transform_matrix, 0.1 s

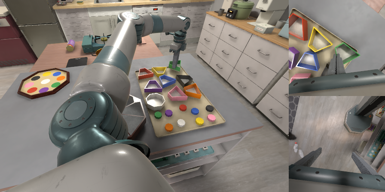R 438 -394 294, 0 0 -100, 0 100 0, 128. L 635 668 57, 0 0 -100, 89 45 0, 2. Base. Head 62 44. Camera 93 74 536, 33 63 -70, 88 -47 0
right matrix: -1.000 0.000 -0.002 0.438 0.000 1.000 0.000 -0.394 0.002 0.000 -1.000 0.294; gripper: 0.128
left matrix: -0.451 0.892 0.002 0.635 0.892 0.451 -0.003 0.668 -0.003 0.000 -1.000 0.057; gripper: 0.002
base: 0.000 0.000 0.000
head: 1.083 0.770

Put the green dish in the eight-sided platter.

right matrix: -1.000 0.000 -0.001 0.438 0.000 1.000 0.001 -0.394 0.001 0.001 -1.000 0.294
left matrix: -0.451 0.892 0.000 0.621 0.892 0.451 -0.001 0.671 -0.002 0.000 -1.000 0.104; gripper: 0.003
